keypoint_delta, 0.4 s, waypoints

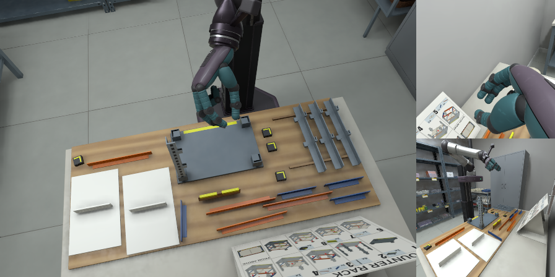R 11 514 322, 37 67 -65, -87 0 -49, 17, tips 15 31 124, 24 62 125, 6 63 125, -10 40 66, -21 39 60. Base. Camera 992, -5 88 47, 100 5 0

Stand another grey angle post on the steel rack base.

R549545496508541589531539564t500500500i500500500m500500500r500500500l501500500 B500500500
